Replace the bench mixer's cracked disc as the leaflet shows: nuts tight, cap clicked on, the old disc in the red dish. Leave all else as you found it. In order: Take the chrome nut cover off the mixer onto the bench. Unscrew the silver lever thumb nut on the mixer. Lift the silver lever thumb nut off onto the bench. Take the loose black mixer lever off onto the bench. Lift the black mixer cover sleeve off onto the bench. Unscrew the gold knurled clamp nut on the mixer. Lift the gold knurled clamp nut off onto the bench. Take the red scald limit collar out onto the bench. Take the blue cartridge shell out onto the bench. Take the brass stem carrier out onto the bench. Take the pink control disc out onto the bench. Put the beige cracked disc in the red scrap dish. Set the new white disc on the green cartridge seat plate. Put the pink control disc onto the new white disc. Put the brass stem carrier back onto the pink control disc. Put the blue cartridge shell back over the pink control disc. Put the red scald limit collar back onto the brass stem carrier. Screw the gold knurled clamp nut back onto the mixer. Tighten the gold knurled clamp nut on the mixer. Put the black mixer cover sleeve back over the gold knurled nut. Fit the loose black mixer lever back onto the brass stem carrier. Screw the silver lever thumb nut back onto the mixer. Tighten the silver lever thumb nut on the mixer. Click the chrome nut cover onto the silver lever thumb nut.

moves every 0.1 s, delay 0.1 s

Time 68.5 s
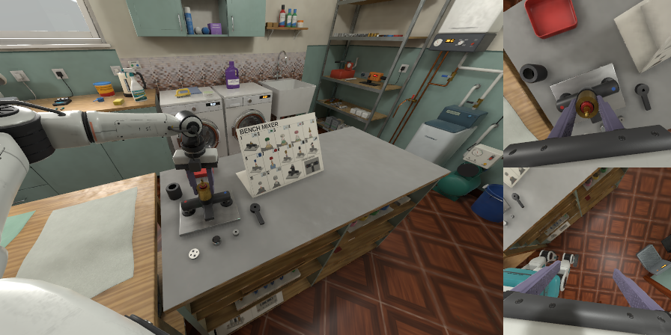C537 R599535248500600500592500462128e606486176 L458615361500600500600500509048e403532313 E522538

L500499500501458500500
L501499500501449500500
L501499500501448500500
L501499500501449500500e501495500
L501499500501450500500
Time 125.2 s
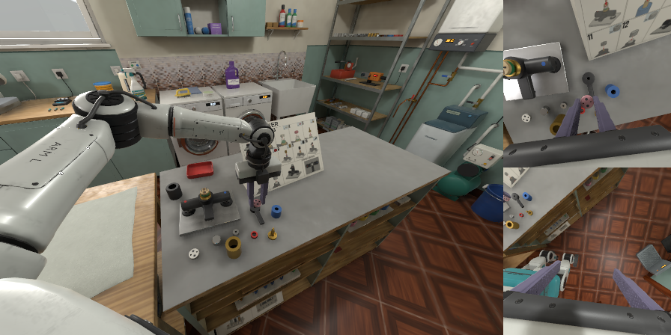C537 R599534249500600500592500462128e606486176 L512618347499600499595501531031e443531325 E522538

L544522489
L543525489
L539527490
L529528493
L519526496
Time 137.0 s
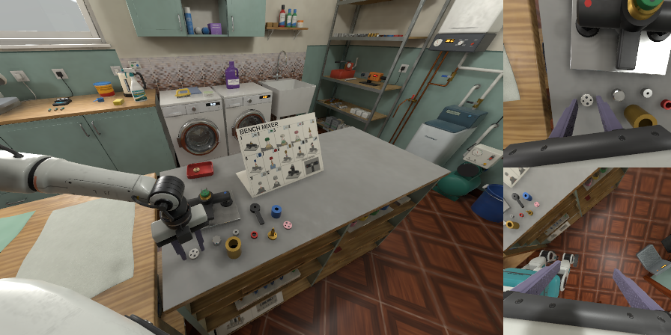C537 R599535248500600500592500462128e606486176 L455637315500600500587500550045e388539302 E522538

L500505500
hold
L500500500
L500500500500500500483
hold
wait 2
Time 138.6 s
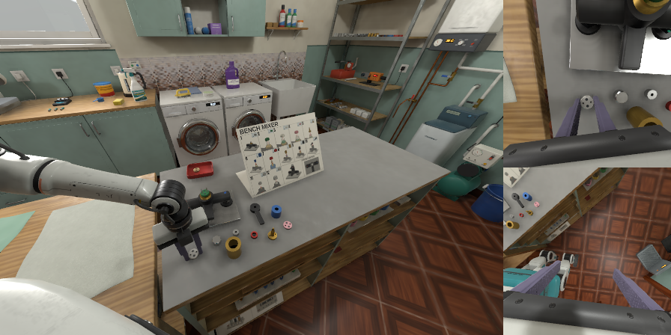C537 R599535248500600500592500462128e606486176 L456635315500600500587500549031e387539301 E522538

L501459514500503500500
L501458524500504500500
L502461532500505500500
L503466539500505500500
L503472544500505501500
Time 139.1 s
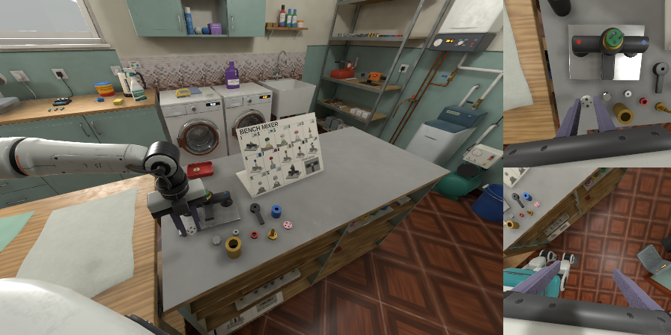C537 R599535249500600500592500462128e606486176 L456614327500600500590500543031e388533301 E522538

L503478547500505501500
L503484549500505500500
L503491549501505500500e520492516
L502497545501505500500e523494517
L501504533501504500500
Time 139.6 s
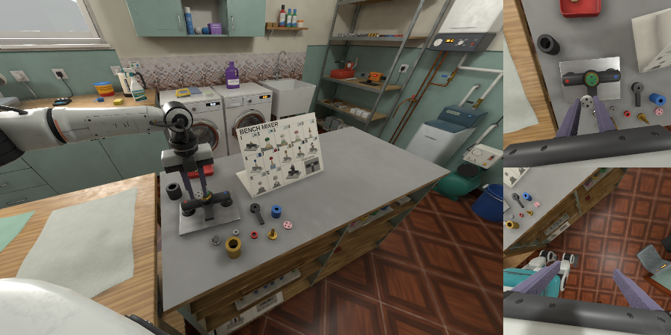C537 R599535248500600500592500462128e606486176 L458605353500600499594500534031e399529310 E522538

L501509519501503500500
L500507509
hold
hold
hold
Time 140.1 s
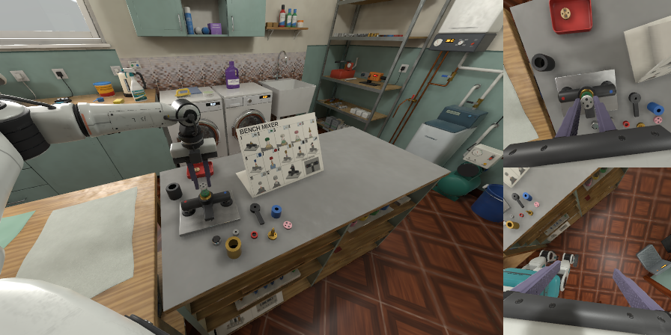C537 R599535249500600500592500462128e606486176 L458607361500600500595500530031e402530312 E522538

hold
L500501500
L500503500
L500505500
L500505500
L500505500
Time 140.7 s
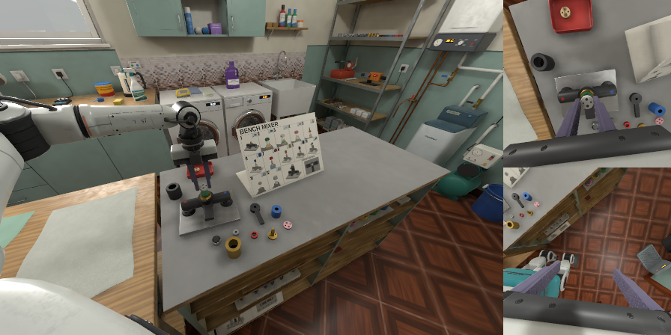C537 R599535248500600500592500462128e606486176 L458609361500600500595500530031e402531312 E522538

L500505500
L500506500
L500506500
L500506500
L500505500
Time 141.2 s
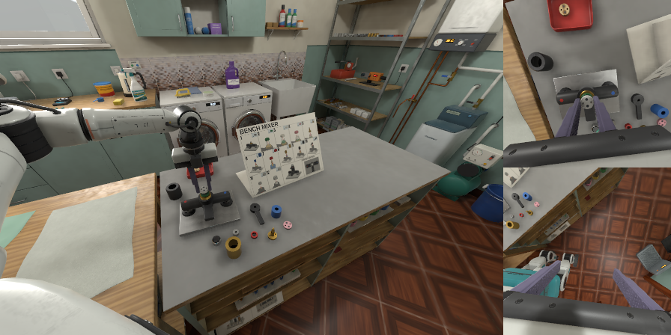C537 R599535248500600500592500462128e606486176 L458612361500600500595500530031e402532313 E522538

L500505500
L500505500
L500504500
hold
hold
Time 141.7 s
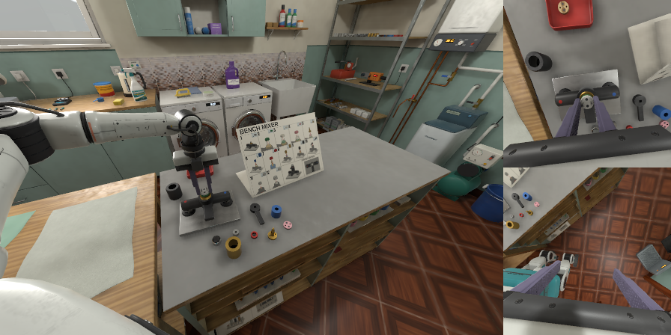C537 R599535249500600500592500462128e606486176 L458614361500600500595500531031e402532313 E522538

L500501499500500500514
hold
hold
L500501500
hold
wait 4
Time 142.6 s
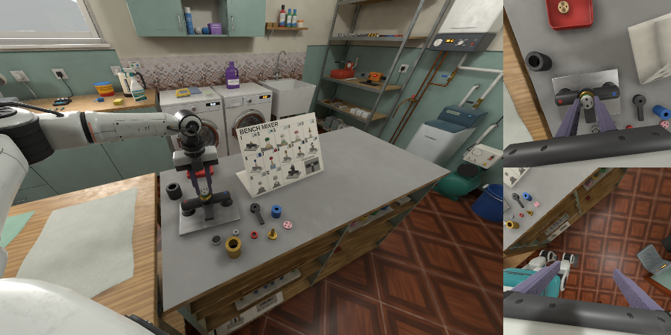C537 R599535248500600500592500462128e606486176 L458614361500600500595500531045e402532313 E522538

hold
L500497500
L501489500
L504481499
L515477496
L528479493
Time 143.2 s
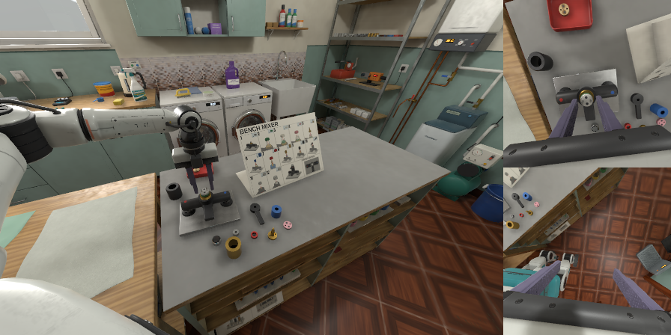C537 R599535249500600500592500462128e606486176 L460609360500600500595500531045e403530313 E522538

L540487491e524489512
L547495488e530490514
L550501487500499500500
L550506487
L549510488
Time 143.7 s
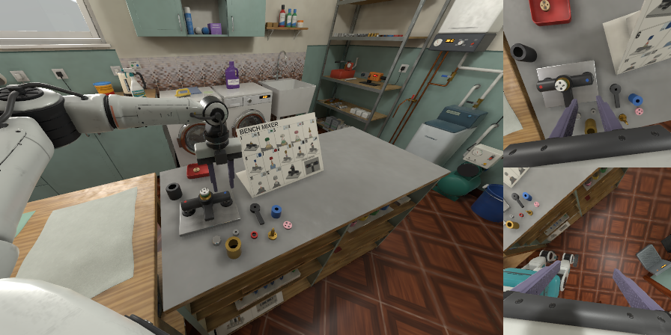C537 R599535249500600500592500462128e606486176 L483604354500600500595500531045e420527321 E522538

L549512488500499500500
L548514488
L548516488
L547519488e542508504
L545521488e540508501
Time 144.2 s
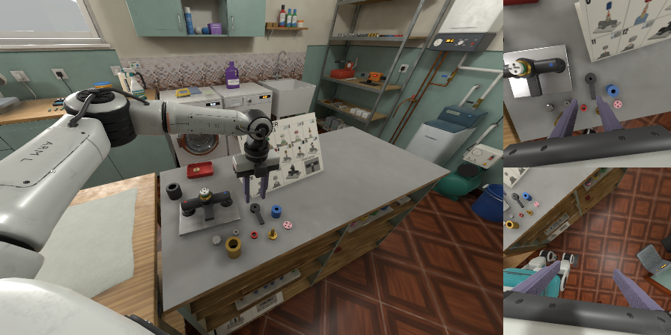C537 R599535248500600500592500462128e606486176 L510612347499600500595501532045e443531325 E522538

L544524489501499499500
L541527490
L536530491
L528531493
L517526497
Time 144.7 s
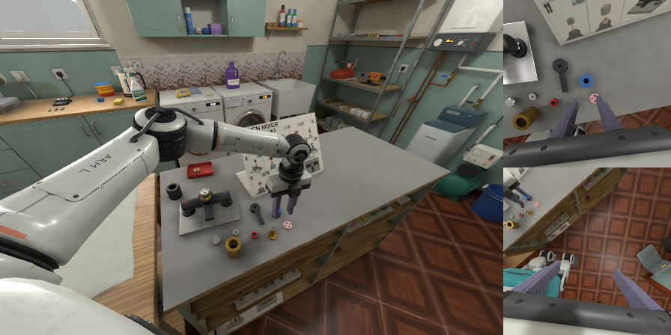C537 R599535248500600500592500462128e606486176 L532627341499600500594501533045e464540323 E522538

L507518499500499499500
L502509500
hold
hold
hold
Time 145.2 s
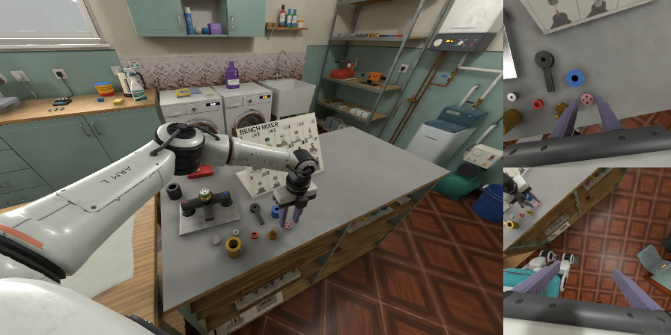C537 R599535249500600500592500462128e606486176 L536634341500600500594500534045e467543322 E522538

L500505500
L500510500
L500512500
L500509500
L500506500
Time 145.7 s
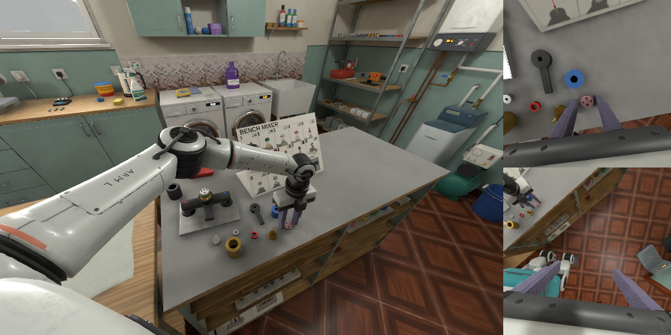C537 R599535248500600500592500462128e606486176 L536638341500600500594500534045e467546322 E522538

hold
hold
L500499500500500500483
hold
hold
hold
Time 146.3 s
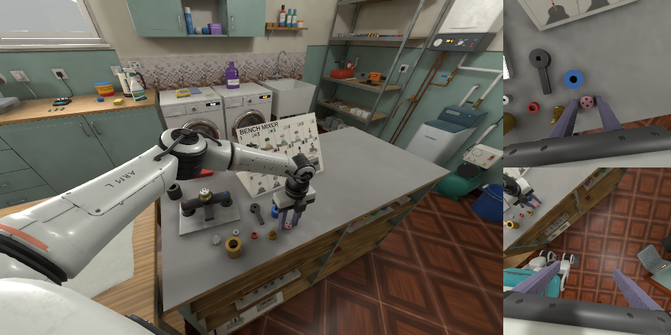C537 R599535248500600500592500462128e606486176 L536639341500600500594500534039e467546322 E522538

hold
hold
L499500500500500500495
hold
L500500500
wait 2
L499490500
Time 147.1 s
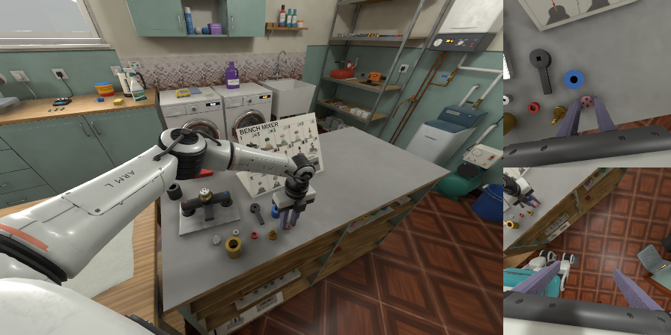C537 R599535248500600500592500462128e606486176 L535639341500600500594500534031e467546322 E522538

L495478501
L484468505
L471464507500501500500
L461466510
L456470511
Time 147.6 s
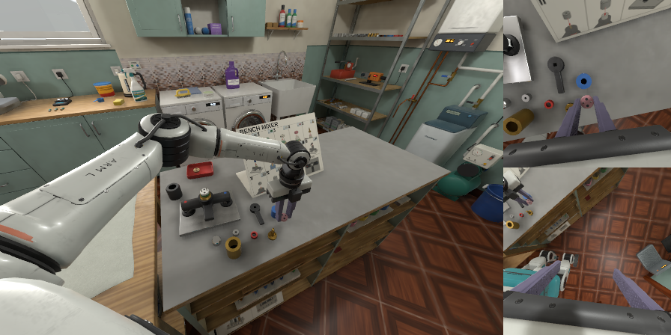C537 R599535248500600500592500462128e606486176 L526624343501600501594499533031e453536325 E522538

L453474512e455480500
L451477512
L450479512499501501500
L449481512
L448484513
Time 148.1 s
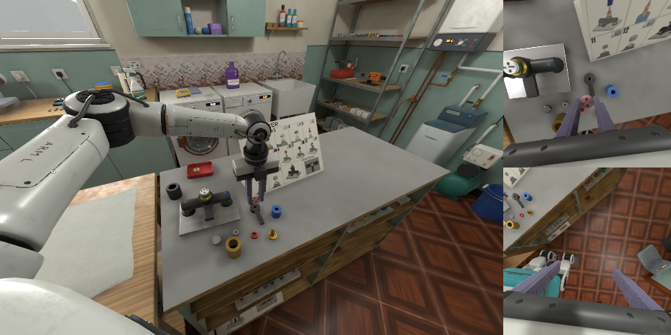C537 R599535248500600500592500462128e606486176 L500610350501600500595499532031e428528323 E522538

L448486513500501501500
L448488513
L448490513
L449495513e469501485
L454500512e473501485
